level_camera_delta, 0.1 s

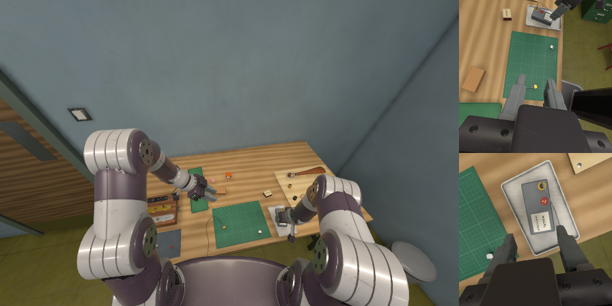R 284 806 339, 2 95 32, 100 0 -5, 62. L -72 604 362, 65 76 5, 12 -4 -99, 30. Base. Camera 897, 0 69 72, 100 0 0

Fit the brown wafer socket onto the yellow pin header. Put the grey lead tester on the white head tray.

R480473476500500500500 L500500500 B500500500
